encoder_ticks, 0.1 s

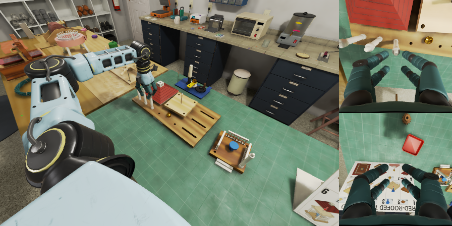R joints 146 79 -121 112 -72 109 113, 379 -367 320, 0 0 -100, -17 99 0, 26, tips 19 -22 131, 19 21 131, -19 22 131, -19 -21 131. L joints 111 85 -114 90 -88 87 -78, 425 512 148, 0 0 -100, 13 -99 0, 26, tips 19 21 131, 19 -21 131, -19 -21 131, -19 21 131. Torso joints 751. Base. Camera 111 55 590, 49 46 -74, 68 -73 0
3711,2951,673,3323,1234,3288,3339,26,19,-22,131,19,21,131,-19,22,131,-19,-21,131,3306,3020,755,3076,1042,3036,1160,26,19,21,131,19,-21,131,-19,-21,131,-19,21,131,751,0,0,2048

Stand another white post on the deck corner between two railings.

3711,2951,673,3323,1234,3288,3339,26,19,-21,131,19,21,131,-19,21,131,-19,-21,131,3294,3019,750,3075,1042,3019,1160,26,19,21,131,19,-21,131,-19,-21,131,-19,21,132,751,0,0,2048
